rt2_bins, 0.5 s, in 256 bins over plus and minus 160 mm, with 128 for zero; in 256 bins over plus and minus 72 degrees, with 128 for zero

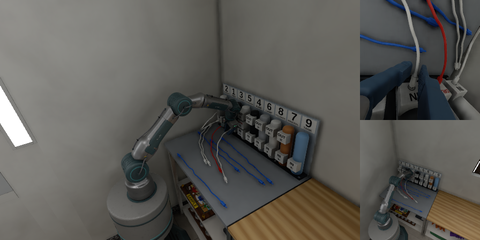R 717 120 66, 9 40 -91, 0 92 40, 19. Base. Camera -30 -898 867, 33 82 -48, 89 -43 -13

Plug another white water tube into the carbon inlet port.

0 124 126 123 128 126 128 200 128 128 128
